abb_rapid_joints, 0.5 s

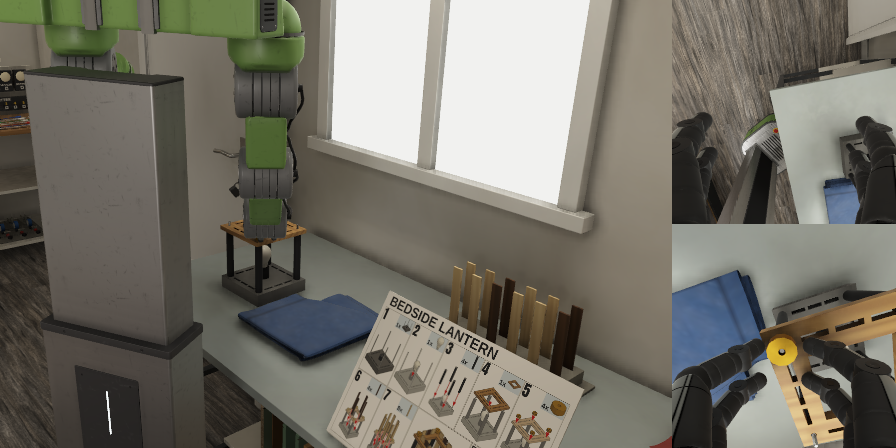R joints -26 8 22 87 113 157 92, 467 -9 204, 0 0 -100, 69 73 0, 34, tips 19 -25 147, 18 25 147, -18 25 146, -18 -25 147. L joints 30 -4 83 38 107 163 -144, 469 422 341, 0 -1 -100, 75 -66 0, 126, tips 18 74 147, 18 -74 147, -18 -74 147, -18 74 147. Torso joints 842. Base. Camera -1012 -714 826, 89 30 -34, 34 -94 4
T_ROB_R: MoveAbsJ [-26.0,7.6,22.2,86.5,112.5,156.6,91.9], vmax, fine, tool0;
T_ROB_R: g_MoveTo 34.1;
T_ROB_R: Set_thumb [18.6,-24.6,146.5];
T_ROB_R: Set_index [18.4,25.5,146.9];
T_ROB_R: Set_middle [-18.4,24.6,146.4];
T_ROB_R: Set_ring [-18.4,-25.4,146.9];
T_ROB_L: MoveAbsJ [30.2,-3.8,83.0,38.3,107.3,162.7,-144.3], vmax, fine, tool0;
T_ROB_L: g_MoveTo 126.1;
T_ROB_L: Set_thumb [18.4,74.0,146.6];
T_ROB_L: Set_index [18.4,-74.1,146.5];
T_ROB_L: Set_middle [-18.4,-74.1,146.5];
T_ROB_L: Set_ring [-18.4,74.1,146.5];
Set_torso [841.7];
Set_base [0.0,0.0,0.0];

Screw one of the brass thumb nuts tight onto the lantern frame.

T_ROB_R: MoveAbsJ [-26.9,6.4,28.5,79.3,116.7,151.8,53.3], vmax, fine, tool0;
T_ROB_R: Set_thumb [18.6,-24.0,146.4];
T_ROB_R: Set_index [18.4,25.3,146.9];
T_ROB_R: Set_middle [-18.4,24.4,146.1];
T_ROB_R: Set_ring [-18.4,-25.8,146.7];
T_ROB_L: MoveAbsJ [30.2,-3.8,83.1,38.3,107.3,162.7,-144.3], vmax, fine, tool0;
